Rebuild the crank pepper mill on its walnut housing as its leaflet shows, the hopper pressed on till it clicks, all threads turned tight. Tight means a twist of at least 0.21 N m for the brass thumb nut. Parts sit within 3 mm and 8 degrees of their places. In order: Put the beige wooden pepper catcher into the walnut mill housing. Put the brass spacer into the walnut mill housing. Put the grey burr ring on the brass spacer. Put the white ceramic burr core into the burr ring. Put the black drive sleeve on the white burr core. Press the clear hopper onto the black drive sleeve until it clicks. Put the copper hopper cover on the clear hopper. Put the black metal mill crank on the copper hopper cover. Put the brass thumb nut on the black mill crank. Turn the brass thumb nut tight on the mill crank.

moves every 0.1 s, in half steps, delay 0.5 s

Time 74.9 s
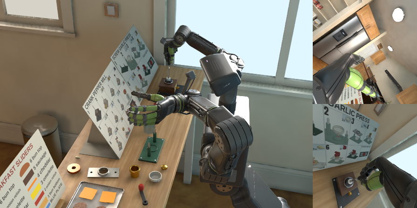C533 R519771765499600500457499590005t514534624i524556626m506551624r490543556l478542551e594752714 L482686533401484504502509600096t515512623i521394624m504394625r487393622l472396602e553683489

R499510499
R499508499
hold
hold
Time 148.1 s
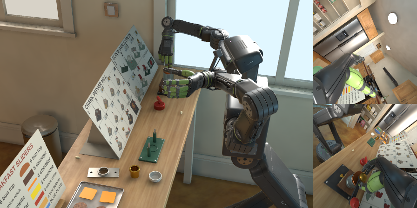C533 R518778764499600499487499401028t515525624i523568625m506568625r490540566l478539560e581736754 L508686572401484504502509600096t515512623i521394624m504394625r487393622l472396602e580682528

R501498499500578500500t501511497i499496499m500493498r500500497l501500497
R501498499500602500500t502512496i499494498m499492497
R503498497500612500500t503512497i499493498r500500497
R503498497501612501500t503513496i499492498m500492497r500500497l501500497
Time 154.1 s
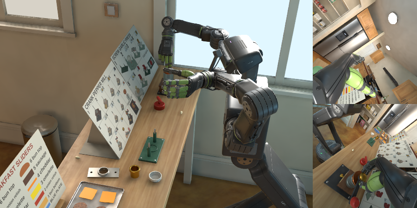C533 R518778764499600499485499401024t515528624i523567625m507567625r490540566l478539560e581736754 L508686572401484504502509600096t515512623i521394624m504394625r487393622l472396602e580682528

R501498499500612503500t502513497i499493499m499492498
R500498497500610503500t502514496i499493498m500491497r500500497l501501497
R500498497500606500500i499492498r500500497
R500498497500604500500t501514496l501500498
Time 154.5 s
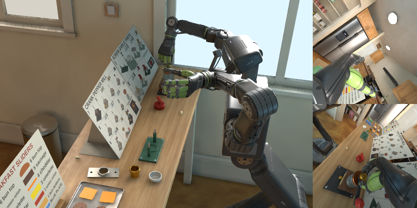C533 R518778764500600500449500414024t515528624i524567625m507567625r490540566l478539560e596742756 L508686572401484504502509600096t515512623i521394624m504394625r487393622l472396602e580682528

R499498499500604500500r500500497l500500498
R499498499500606500500l500500498
R499498499500608500500
R499498499500610500500r500501498l500501498
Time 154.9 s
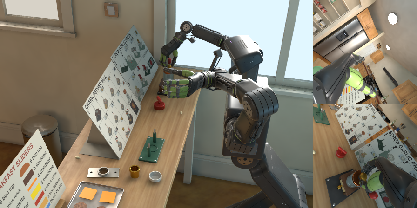C533 R518778764499600499402499478021t515530624i524566625m506566625r490540562l479539556e611755756 L509686572401484504502509600096t515512623i521394624m504394625r487393622l472396602e580682528

R499498499500612500500
R499498499501614499500e416438502
R500498500501614499500r499501498l500501499
R500498500501614499500e405436488
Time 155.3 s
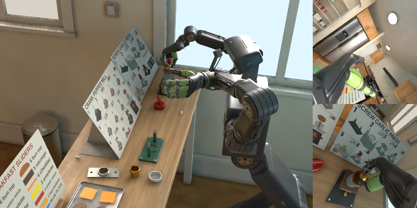C533 R518778764499600499410499544021t515530624i524565625m507566625r490540559l479540554e612755755 L508686572401484504502509600096t515512623i521394624m504394625r487393622l472396602e580682528

R501500499500612500500e410442481
R501498499500610500500t500513496i499495498r500502499e416428470
R501500499499612499500t501515495i499494498e417422460
R503496500501592499500e437442463
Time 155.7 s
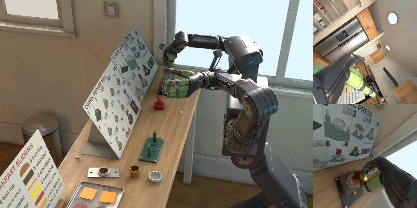C533 R518778763498600499481500598021t515530624i524565625m507566625r491541558l479541552e594742756 L508686572401484504502509600096t515512623i521394624m504394625r487393622l472396602e580682528

R501496499501548499500
hold
Rt501513497i499496499m499493498
Rt501511497i499497499m500494498
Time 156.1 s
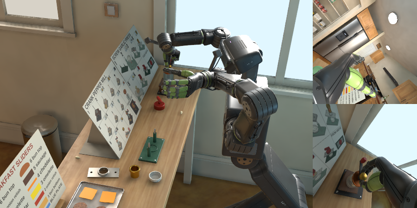C533 R517779764498600500551501586020t515530624i524565625m507565625r490542556l478541551e580731753 L508686572401484504502509600096t515512623i521394624m504394625r487393622l472396602e580682528

Rt500506499i500498500m500497499
R503498497501496501500t500501500i500499500m501500500
R503498497501490501500t500499500i500502500m500502500
R503498497500478500500t500497500i500504500m500504500
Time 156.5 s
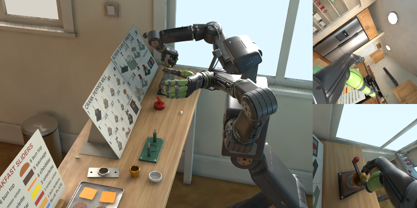C533 R517779764499600500582501557020t515529624i524564625m507565625r490543556l478541551e571724748 L508686572401484504502509600096t515512623i521394624m504394625r487393622l472396602e580682528

R503498497500454500500i500503500
R501498499499420501500m500502500
R501498499499396501500m500501500r500499501l500499501
R502498496500388500500t500499500i500501500r500499502l500499504e587570533
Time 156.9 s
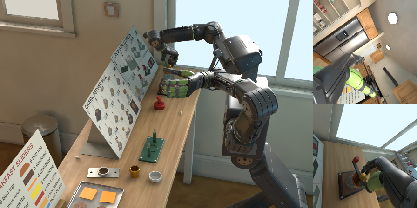C533 R517779764499600500581501558022t514528624i524565625m507566625r490543556l478541551e572724748 L508686572401484504502509600096t515512623i521394624m504394625r487393622l472396602e580682528

R502498496500386500500r500498506l500499503
R501498499500386500500i500501500r500499504l501498503
R501496499501386501500i500501500l501499504
R501498499501388501500r500498504l501499504
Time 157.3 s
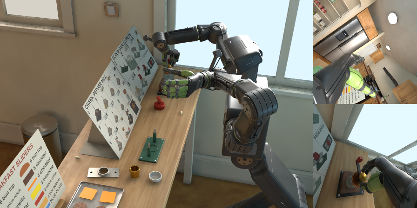C533 R518779764498600499547502588028t515525624i524568625m507569625r490543556l478541551e584728753 L508686572401484504503509600096t515512623i521394624m504394625r487393622l472396602e580682528

R501498499500390500500
R501498499500394500500l500500502
R499500499500396500500r500500502
R499500499500396500500l500500501
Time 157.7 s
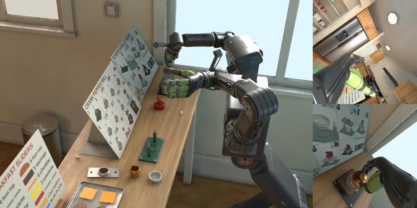C533 R518779764498600498476501597030t514525624i524569625m507570625r490541560l478540555e598742756 L508686572401484504503509600096t515512623i521394624m504394625r487393622l472396602e580682528

R499498499499396501500r500501501
R497496500499396501500r500501501
R497498500500394500500
R497498500500392500500
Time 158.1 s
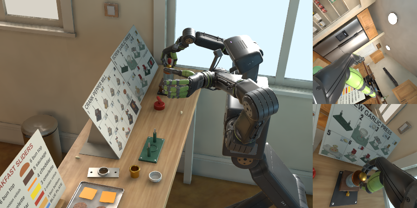C533 R519778764499600499409499540030t514525624i524570625m507570625r490539564l479539559e612757755 L509686572401484504502509600096t515512623i521394624m504394625r487393622l472396602e580682528

R499498499500388500500
R499498499500386500500e395424492
R496498498500386500500
R496494498499420501500e413474484
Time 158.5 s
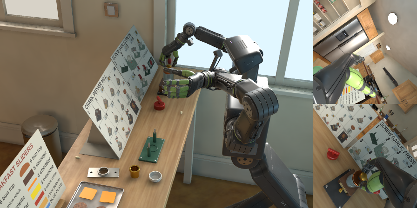C533 R518778764499600499406499465030t514525624i524570625m507570625r490540566l479539560e606751756 L509686572401484504502509600096t515512623i521394624m504394625r487393622l472396602e580682528

R499500496500464500500
hold
hold
hold
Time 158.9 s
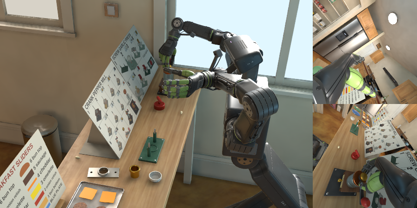C533 R518779764499600499462499408030t514525624i524570625m507570625r490540566l479539560e586736755 L508686572401484504502509600096t515512623i521394624m504394625r487393622l472396602e580682528

hold
R499496496
hold
hold
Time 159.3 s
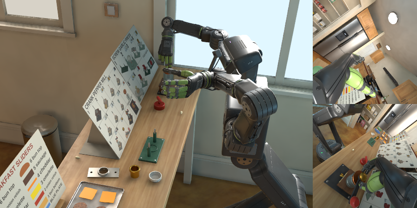C533 R518779764499600499487499401030t514525624i524570625m507570625r490540566l479539560e581736754 L508686572401484504502509600096t515512623i521394624m504394625r487393622l472396602e580682528

Rt501502500i500498500m500498500
R501496499500502500500t501504500i500496500m500495500
R501496499500504500500
R501498499500508500500t500504500i500496500m500495500
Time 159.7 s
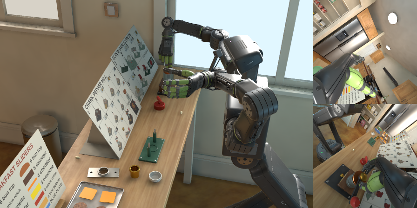C533 R518779764499600499487499401030t514525624i524570625m507570625r490540566l479539560e581736754 L508686572401484504502509600096t515512623i521394624m504394625r487393622l472396602e580682528

R500498497500520500500t500501500i500496500m499500500
R501498499500536500500t500502500i499499500m499498499
R503498500500568500500t501509498i499497499m499495498r500500498l500500498
R503498500500598500500t502515496i499495498m500492497r500500497l501500497
R501498499500612500500t501511496
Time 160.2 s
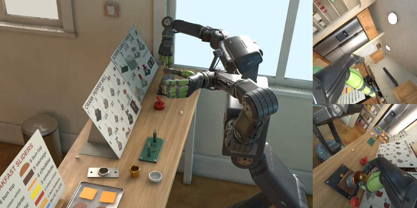C533 R518778764499600499486499401024t515527624i524567625m507567626r490540566l479539560e581736754 L508686572401484504502509600096t515512623i521394624m504394625r487393622l472396602e580682528

R502498496501614501500t501511497i499494498r500500497l501501497
R502498496501610501500t501512496i498493498m500491496r500500497
R500498497501606501500t502513496l500500498
R500498497500604500500r500500497l500500498e531532492
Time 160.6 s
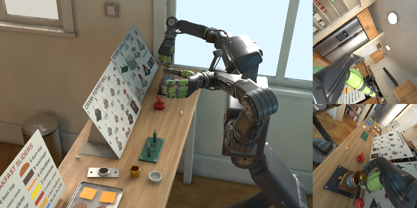C533 R518778764500600499458499409022t515529624i524566625m506566626r490540566l478539559e590740756 L508686572401484504502509600096t515512623i521394624m504394625r487393622l472396602e580682528

R500496497500604500500i499493498m500491497l500500498
R500496497500604500500
R500498497500604500500r500501498l500501498
R499498499500606500500
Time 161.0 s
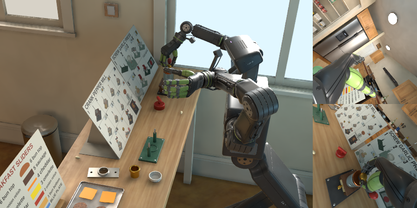C533 R518779764499600499402499478020t514531624i524565625m506566625r490540561l479540555e611754756 L509686572401484504502509600096t515512623i521394624m504394625r487393622l472396602e580682528

R499498499500610500500
R499498499501612499500r499501498l500501499e422436503
R499498499501614499500
R499496499501614499500
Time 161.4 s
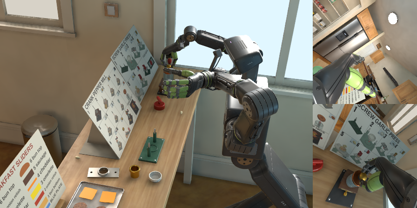C533 R518779764499600499415500552020t515531623i524565625m506566625r490540559l479540553e611754756 L508686572401484504502509600096t515512623i521394624m504394625r487393622l472396602e580683528

R499498499500608500500t500513497i499495499m500494498r500502499e408448482
R499498499500606500500t501515496i499494499m499493498e416434473
R501498499500608500500e420422463
R501496499501598499500i499494498m500493497e433434462
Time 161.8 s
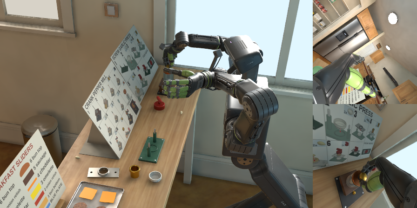C533 R518779764498600499479501598020t516530624i524565625m506565625r490541557l478541552e595742756 L508686572401484504502509600096t515512623i521394624m504394625r487393622l472396602e580682528

R501496499501558499500
hold
Rt502511497i499496499m500494498
Rt502509497i499497499m500495498
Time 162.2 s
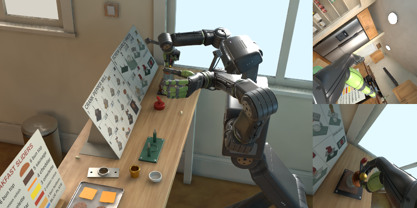C533 R518779764498600499556502583020t515530624i524564625m506565625r490543556l478542551e577728751 L508686572401484504502509600096t515512623i521394624m504394625r487393622l472396602e580682528

Rt501506499i499498500m500497499
Rt500502500i500499500m500499500
R501496499500494500500t500499500i500501500m500502500
R501498499500480500500t500497500i500503500m500504500
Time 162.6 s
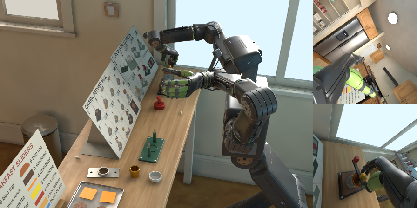C533 R517779764499600500582501558020t514530624i524564625m507565625r490543556l478542551e572724748 L508686572401484504502509600096t515512623i521394624m504394625r487393622l472396602e580682528

R501498499500460500500i500504500
R503498497500428500500i500502500e553508518
R503498497499400501500e576538530
R502498496499388501500e590572536
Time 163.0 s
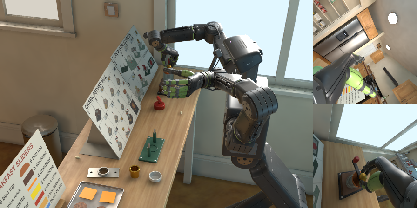C533 R518779764499600500581501559022t514528624i524565625m506565625r490543556l478542551e572724748 L508686572401484504502509600096t515512623i521394624m504394625r487393622l472396602e580682528

R502498496501386501500t500499500i500501500m500501500r500499502l500499502
R501498499501386501500r500498506l500499503
R501498499500386500500r500498504l501497504
R501498499500388500500t501499500i500501500r500497504l501499505
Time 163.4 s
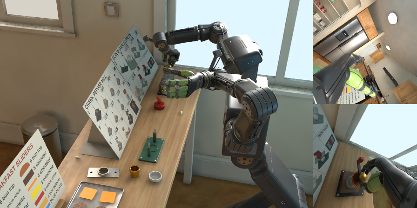C533 R518779764499600499542501591028t514526624i524568625m507569625r490543556l478542551e582728752 L508686572401484504502509600096t515512623i521394624m504394625r487393622l472396602e580682528

R500498497500390500500r500498504
R500498497500392500500l500500503
R500498500500394500500
R500500500499396501500r500500502l500500502
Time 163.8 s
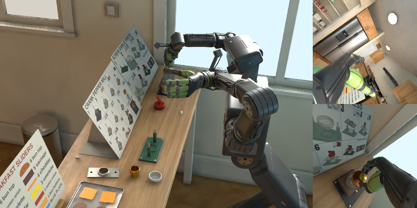C533 R518779764499600499460501592029t514525624i524569625m507570625r490541560l478540554e602746757 L509686572401484504503509600096t515512623i521394624m504394625r487393622l472396602e580682528

R497500500499396501500
R497498500499396501500r500501501
R497498500500396500500r500501501
R499498499500392500500
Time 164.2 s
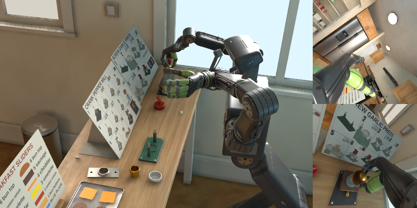C533 R518779764499600499410500544030t515524624i524569625m507570625r490539564l479539558e611756755 L509686572401484504502509600096t515512623i521394624m504394625r487393622l472396602e580682528

R499498499500388500500
R497496500500386500500e397428493
R496496498500386500500
R496496496499410501500
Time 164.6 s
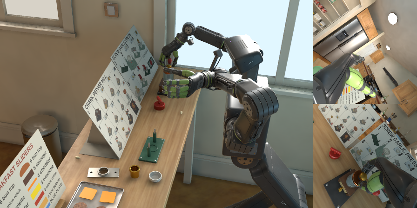C533 R518779764499600499405499469030t515524624i524569625m507570625r490540565l478539559e610754756 L509686572401484504502509600096t515512623i521394624m504394625r487393622l472396602e580682528

R499500496500454500500
hold
hold
hold
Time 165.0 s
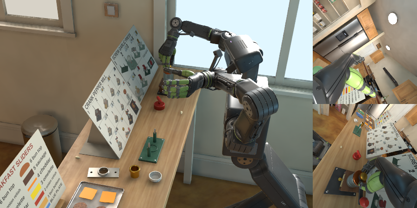C533 R518779765500600499458499409030t515524624i524569625m507570625r490540566l478539560e593740756 L509686572401484504502509600096t515512623i521394624m504394625r487393622l472396602e580682528

hold
R499496496500502500500t500504500i500496500m500495500
hold
R500498497500504500500m500495500
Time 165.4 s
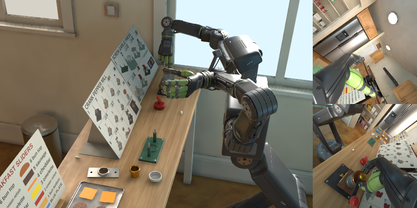C533 R518779764499600499488499401030t515524624i524569625m507570625r490540566l478539560e581736754 L508686572401484504502509600096t515512623i521394624m504394625r487393622l472396602e580682528

R500498497500508500500t500504500i500496500m500495500
R501498499500520500500t500499500i500496500m500499500
R501498499500536500500i499496500m500500499
R501498499501568499500t500506498i499499499m499496498
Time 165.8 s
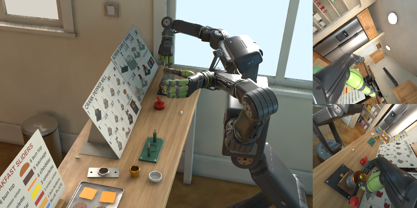C533 R518778764499600499487499401025t515527624i524567625m507567625r490540566l478539560e581736754 L508686572401484504502509600096t515512623i521394624m504394625r487393622l472396602e580682528

R501498499501598499500t501513497i499496498m499492497r500500497l500500498
R501498499501612501500t501518495i498493497m499490497l501500497
R503498497500612503500t502515496i498492498m500491497r500500497
R502496496500610503500r500500497l501501497
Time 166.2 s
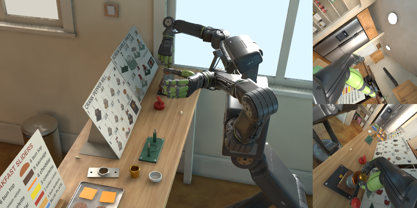C533 R518779764499600499472499404024t515526624i524564626m507566626r490540566l478539560e585737755 L508686572401484504502509600096t515512623i521394624m504394625r487393622l472396602e580682528

R500498497500606500500r500500497
R500498497500604500500l500500498e531532492
R499498496500604500500t501514496r500500497l500500498
R499498496500604500500
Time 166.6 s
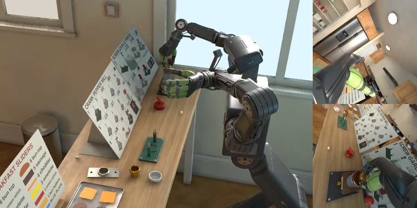C533 R518779764500600499413499450020t515530624i524565625m506564625r490540563l479540557e605749756 L509686572401484504502509600096t515512623i521394624m504394625r487393622l472396602e580682528

R500498497501604499500
R500498497501606499500r500501498l500501498
R500498497500610500500
R500498497500614500500
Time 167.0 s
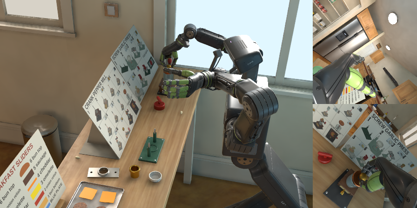C533 R518779764499600498403499526020t515530624i523564625m506564625r490540560l479540554e613756755 L508686572401484504502509600096t515512623i521394624m504394625r487393622l472396602e580682528

R499498499500614497500m500491496r499501499l500501499e405430496
R499498499500614497500
R500498497500614500500e407440481
R499498496500614500500r500502499e410430470
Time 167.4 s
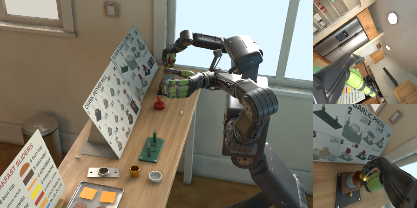C533 R518779764498600499450500586020t515530624i524565625m506564625r490541557l478541552e604749756 L508686572401484504502509600096t515512623i521394624m504394625r487393622l472396602e580682528

R500498497501614499500e416420459
R500496497501592499500e437440463
R500496497500548500500
R501496499500514500500
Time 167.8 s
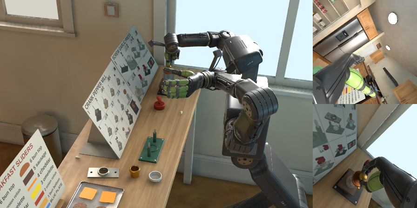C533 R518779764498600499521501598020t515530624i523564625m506564625r490541557l478542551e589738756 L508686572401484504502509600096t515512623i521394624m504394625r487393622l472396602e580682528

hold
hold
R500496497
Rt501512497i499494498m500493498
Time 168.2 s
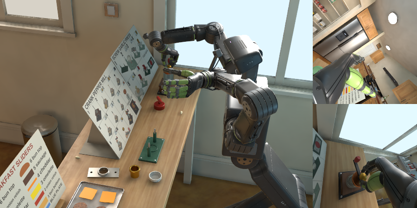C533 R517779764499600500581501558020t515530624i523564625m506564625r490543556l478542551e572724748 L508686572401484504502509600096t515512623i521394624m504394625r487393622l472396602e580682528

R500496497501498501500t500504499i500498499m500497499
R500496497500494500500t500499500i500501500m500501500
R500496497500484500500t500497500i500503500m500503500
R501498499500470500500t500496500i500504500m500504500
R503498497499438501500e545504515
R503498497499406501500i500502500e570528527
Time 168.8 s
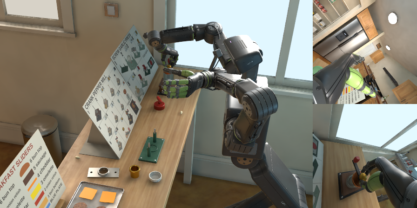C533 R517779764499600500582501558020t515529624i524564625m506564625r490543556l478542551e571724748 L508686572401484504502509600096t515512623i521394624m504394625r487393622l472396602e580682528

R502498496500390500500t500499500m500501500r500498504l501498503e587562536
R502498496500386500500r500499503l500499503e590586533
R501498499501386501500t500499500m500501500r500498507l501498505
R503498500501386501500i500501500r500500504l500499502
